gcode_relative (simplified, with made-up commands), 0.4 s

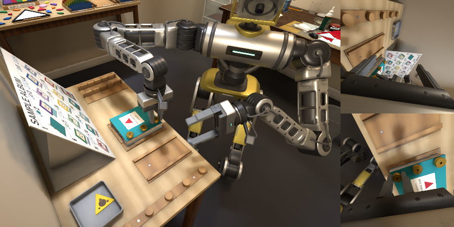R 326 -244 61, 0 1 -100, 76 -65 0, 23. L 415 -94 142, 55 -78 -29, 26 -17 95, 110. Base. Camera 796 -59 582, -69 -19 -70, -30 95 4

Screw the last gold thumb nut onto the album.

T1 G91 G1 X2.9 Y-1.8 Z-0.4 A0.0 B0.0 C0.0 S0.0
